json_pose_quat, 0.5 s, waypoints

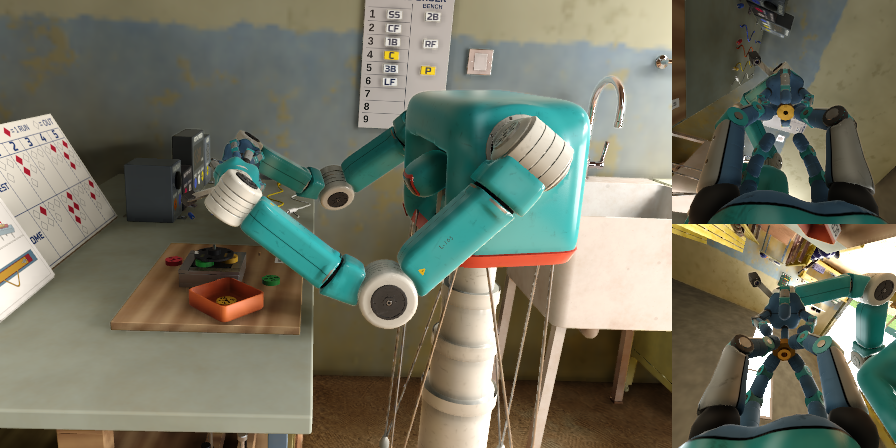R 503 -32 215, 0 100 1, -94 0 34, 18, tips 0 -15 123, 16 0 123, 0 16 123, -16 0 123. L 503 20 212, 0 -100 0, 90 0 43, 35, tips 0 24 123, 24 0 123, 0 -24 123, -24 0 123. Base. Camera 457 1114 431, -13 -95 -28, -99 12 5
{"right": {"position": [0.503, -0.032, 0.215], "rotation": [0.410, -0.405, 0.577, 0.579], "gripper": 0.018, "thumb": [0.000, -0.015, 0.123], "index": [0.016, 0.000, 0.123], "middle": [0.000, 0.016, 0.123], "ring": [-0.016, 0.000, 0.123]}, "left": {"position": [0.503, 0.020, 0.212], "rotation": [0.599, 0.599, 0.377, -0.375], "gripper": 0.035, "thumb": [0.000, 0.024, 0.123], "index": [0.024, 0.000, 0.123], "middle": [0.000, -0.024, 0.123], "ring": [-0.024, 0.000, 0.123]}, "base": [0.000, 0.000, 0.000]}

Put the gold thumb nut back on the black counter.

{"right": {"gripper": 0.003, "thumb": [0.000, -0.004, 0.117], "index": [0.000, 0.000, 0.114], "middle": [0.001, -0.001, 0.114], "ring": [0.001, 0.000, 0.114]}, "left": {"position": [0.501, -0.014, 0.216], "gripper": 0.034, "index": [0.024, 0.000, 0.124], "middle": [0.000, -0.024, 0.124], "ring": [-0.024, 0.000, 0.124]}}
